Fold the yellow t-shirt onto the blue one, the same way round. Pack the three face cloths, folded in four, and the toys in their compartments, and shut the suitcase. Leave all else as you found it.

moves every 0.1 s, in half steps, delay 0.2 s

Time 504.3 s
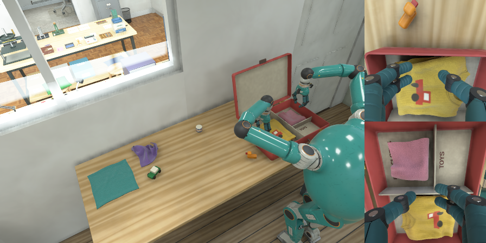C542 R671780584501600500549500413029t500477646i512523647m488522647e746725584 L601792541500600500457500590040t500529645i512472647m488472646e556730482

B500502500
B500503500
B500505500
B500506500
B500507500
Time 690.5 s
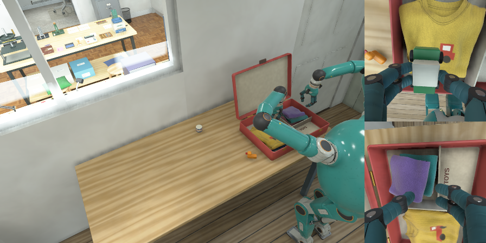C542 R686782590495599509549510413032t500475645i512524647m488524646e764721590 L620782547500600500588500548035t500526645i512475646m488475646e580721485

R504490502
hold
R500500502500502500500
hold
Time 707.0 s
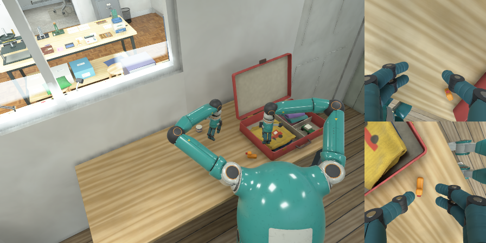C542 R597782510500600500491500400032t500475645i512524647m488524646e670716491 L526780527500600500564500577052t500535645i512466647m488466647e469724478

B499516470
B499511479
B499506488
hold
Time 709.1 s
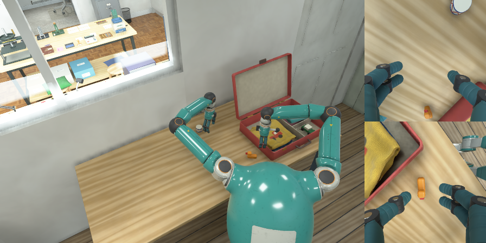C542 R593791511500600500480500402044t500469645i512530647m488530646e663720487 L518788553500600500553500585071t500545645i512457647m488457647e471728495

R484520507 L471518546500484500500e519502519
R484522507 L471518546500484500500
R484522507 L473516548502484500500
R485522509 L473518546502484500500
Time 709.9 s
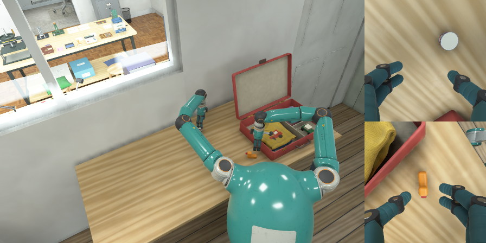C542 R586801514500600500480499402044t500469645i512530647m488530646e656726492 L506796573500600500531500595071t500545645i512457647m488457647e480732504

R486520507 L475516544502486500500
R492512505502502500500 L486510527500492500500
hold
R500500500500500500500 L500498500
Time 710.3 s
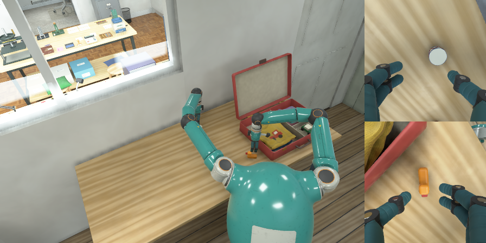C542 R583806516500600500480500402044t500469645i512530647m488530646e652728493 L499799584501600500519500598071t500545645i512457647m488457647e487737510

R500500500 L500498498502500502500
L500500500
hold
hold
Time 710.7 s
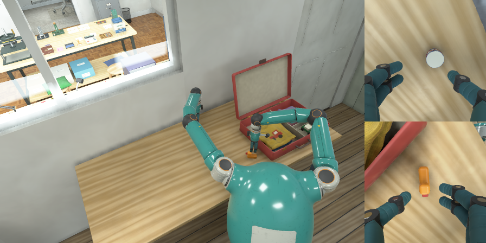C542 R583806516500600500479500402044t500469645i512530647m488530646e652729494 L499800584500600500518500598071t500545645i512457647m488457647e488738511

L500500500
R496504500 L500508506
R492510503 L503522516
R490516505 L505532522
R490520505 L505534520
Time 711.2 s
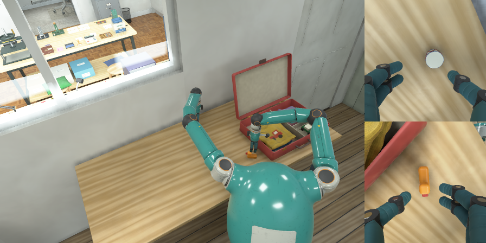C542 R582806516500600500480500402044t500469645i512530647m488530646e652729494 L499800585500600500518500598071t500545645i512457647m488457647e489739511

R490522503 L505534516
R492522503 L503534514
R496522502 L503536510500498500500
R498522500 L500536504
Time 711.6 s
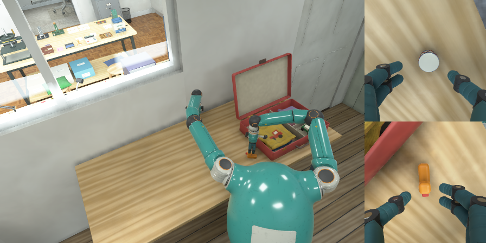C542 R580811517500600500479500402044t500469645i512530647m488530646e649731495 L500808589500600500518500598071t500545645i512457647m488457647e494744515

R500524500 L500536500
R500528500 L500536500
R500530500e492506503 L500538500
R500530500e490506503 L500538500
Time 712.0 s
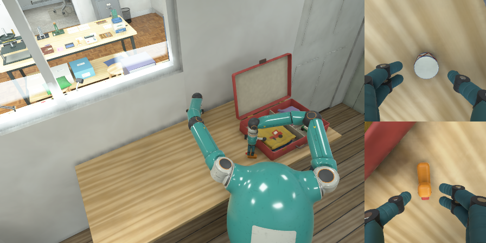C542 R580816517500600500479500402044t500469645i512530647m488530646e648734496 L500816591500600500517500599071t500545645i512457647m488457647e496749517

R500520500e496508502 L500530500
R500510500e502508502 L500514500
hold
hold
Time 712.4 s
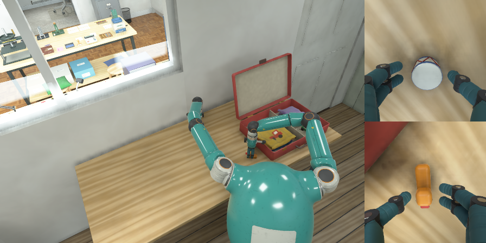C542 R580822517500600500479500402044t500469645i512530647m488530646e647736497 L500824591500600500517500599071t500545645i512457647m488457647e496753517

hold
hold
R502504500500500498500t500504500i500495500m500496500 L500502502500502498500t500496500i500504500m500504500
R500506500m500495500 Lt500495500i500505500m500505500
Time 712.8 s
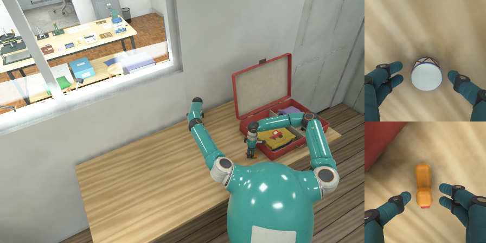C542 R580822517500600500479500402044t500469645i512530647m488530646e647736497 L500824591500600500517500599071t500545645i512457647m488457647e496753517

Rt500504500i500495500 Lt500495500i500505500m500505500
Rt500504500i500495500m500496500 Lt500495500i500505500m500505500
Rt500504500i500495500m500496500 Lt500495500i500505500m500505500
Rt500504500i500495500m500496500 Lt500495500i500505500m500505500
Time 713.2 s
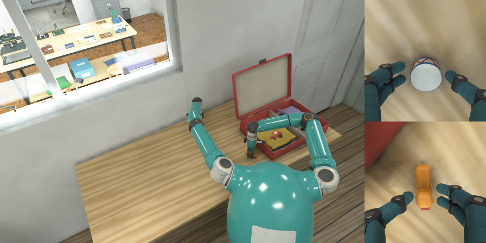C542 R580823517501600500479500402033t500474645i512524647m488525646e646737497 L500824591501600500518500598060t500539646i512462647m488462647e496753517

Rt500504500i500495500m500496500 Lt500495500i500505500m500505500
Rt500504500i500495500m500496500 Lt500495500i500505500m500505500
Rt500504500i500495500m500496500 Lt500495500i500505500m500505500
Rt500499500i500500499m500496500 Lt500495500i500505500m500505500
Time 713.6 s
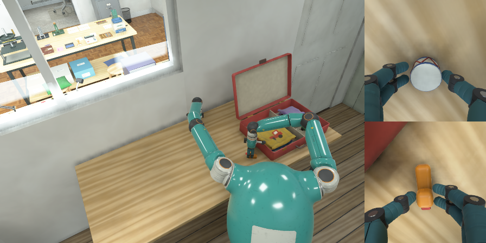C542 R580823517501600500479500402024t500478645i512519647m488520646e646737497 L500824591501600500518500598048t500533646i512468647m488468647e496753517

Rt500503499i500497499m500498500 Lt500495500i500505500m500505500
Rt500508497i500493497m500496498 Lt500500499i500505500m500501500
Rt500514495i500490497m500493497 Lt500499500i500501500
Ri500490497m500492497 Lt500493499i500503499m500505499
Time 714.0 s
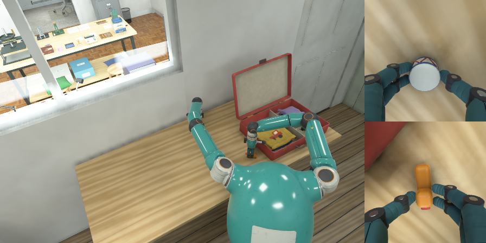C542 R580823517501600500479500402023t500478645i512518647m488519647e646737497 L500824591501600500518500598042t500530646i512472647m488470647e496753517

Lt500487497i500506498m500509498
Rm500491497 Lt500485496i500510497m500512497
hold
Ri500489496 Li500511497m500512497
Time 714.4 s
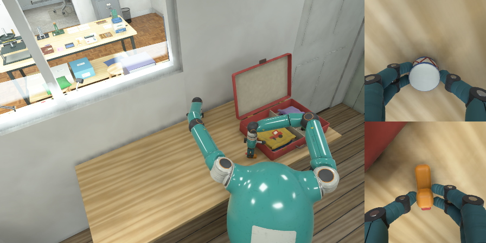C542 R580823517501600500479500402021t500480645i512518647m488519646e646737497 L500824591501600500518500598040t500529645i512473647m488470647e496753517

hold
hold
R500488500 L500486498
R500476500 L500474498
R502470500 L502470498500500502500
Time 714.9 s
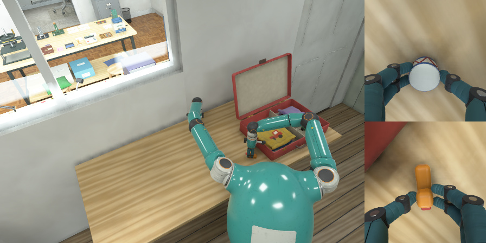C542 R580822517501600500479500402021t500480645i512517646m488519646e647736497 L500823591501600500518500598040t500529645i512473646m488471647e496753517

R502470500 L502472496
R500470500 L500470496
R498472500 L500470496
R500470500 L502470498
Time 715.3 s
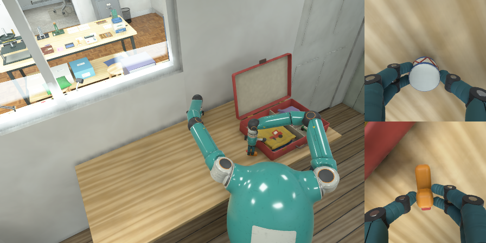C542 R580816517501600500479500402021t500480645i512517646m488519646e647734496 L500817590500600500518500598040t500529645i512473646m488471647e495750517

R502472500 L504474498
R500484500 L502484498
L500494500
hold
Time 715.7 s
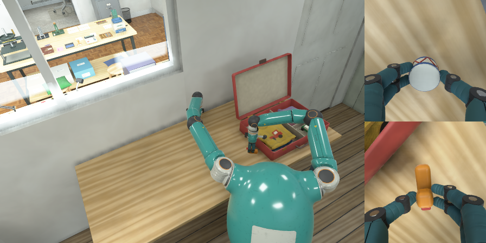C542 R580810517501600500479500402021t500480645i512517646m488519646e648730495 L501811590500600500518500598040t500529645i512473646m488471647e494746516

hold
R504490498500484502500 L500494494
R506482496500468500500 L497488488
R506480496500464500500 L495484484
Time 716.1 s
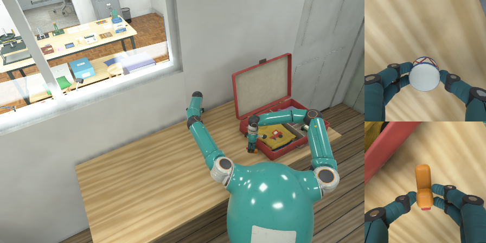C542 R580810517500600500481500402021t500480645i512517646m488519646e648730495 L501811589500600500518500598040t500529645i512473646m488471647e494746516

R504480496500464500500 L497486484
R506480496500462500500 L499486486
R506482496500462498500 L499486486
R506482496500464498500 L501486484
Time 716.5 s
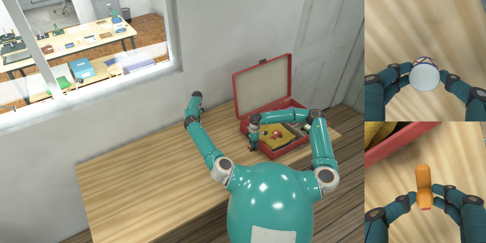C542 R581804516500600500513500401021t500480645i512517646m488519646e651729494 L500807586500600500518500598040t500529645i512473646m488471647e489742512

R506482496500464500500e506498498 L503486482e483478485
R506482494500464500500e510492495 L505486482
R506482494500464500500 L505486482
R506484494500464500500 L505488482
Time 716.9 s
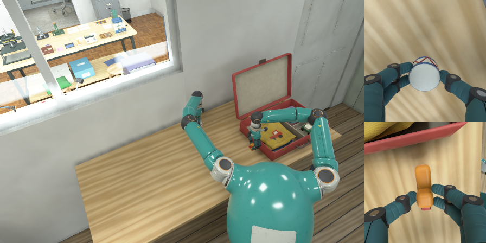C542 R582801515500600500537500407021t500480645i512517646m488519646e653729494 L501805582500600500518500598040t500529645i512473646m488471647e486739510

R506486496500464500500 L505488480
R506484496500464500500 L507486480
R508486493500462500500 L507486480
R508488493500462498500 L509486479
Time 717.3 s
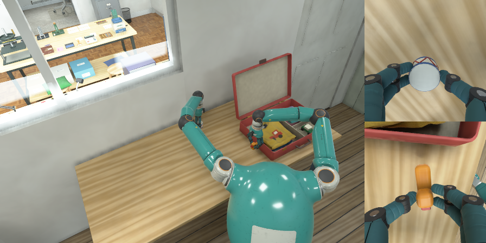C542 R584797514499600500564501423021t500480645i512517646m488519646e655728493 L502801578500600500518500598040t500529645i512473646m488471647e482735506

R506486494500464498500 L509488479
R506486494500464500500 L509488479500502500500
R506488494500464500500 L511486479
R506490496500464500500 L513488477
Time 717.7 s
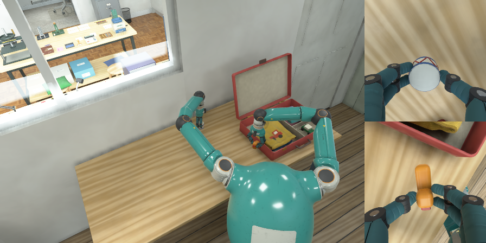C542 R585794513500600500581500442021t500480645i512517646m488519646e657728493 L504799574500600500518500598040t500529645i512473646m488471647e479734504

R506492496500464500500 L513488477
R508492493500462500500 L511488477
R508492493500462498500 L513488477
R508492493500464498500 L513488477
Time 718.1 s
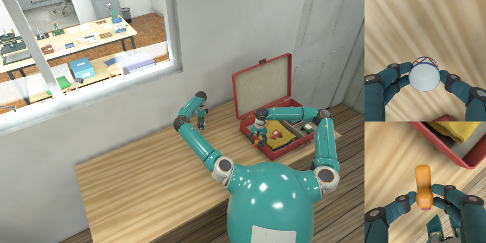C542 R586792512499600500594501467021t500480645i512517646m488519646e659729492 L506796569500600500519500598040t500529645i512473646m488471647e476732501

R506492494500464500500 L515488477
R508494493500464500500 L516490475
R508494493500464500500e510496495 L516488475
R505494492500464500500 L518488475
